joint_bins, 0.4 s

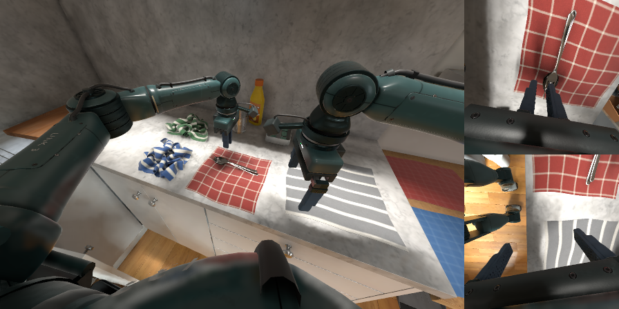R joints 97 33 -82 118 101 -98 -11, 360 -86 1074, 1 1 -100, 99 11 1, 110. L joints 91 24 -90 72 90 -91 -52, 559 130 1003, 1 1 -100, -99 17 -1, 18. Torso joints 424. Base. Head 12 42. Camera 111 17 1359, 73 15 -67, 21 -98 0

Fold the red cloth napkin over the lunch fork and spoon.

126 116 125 110 122 129 132 167 126 127 128 123 127 129 124 56 128 128 128 128 128 128
